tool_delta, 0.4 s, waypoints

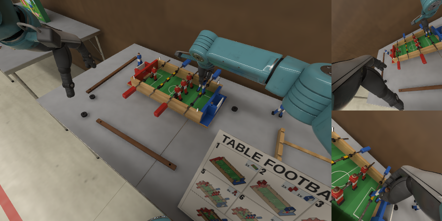R 161 411 506, 0 100 0, 59 0 81, 13, tips 16 33 124, 20 61 125, 4 60 126. L -214 239 306, 0 100 -3, -8 -3 -100, 96, tips 15 12 123, 21 -106 124, 4 -106 125. Base. Camera 557, 0 77 63, 100 0 0

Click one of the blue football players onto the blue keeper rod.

R501498514497500490487t501516495i500491497m500493497 L500500500
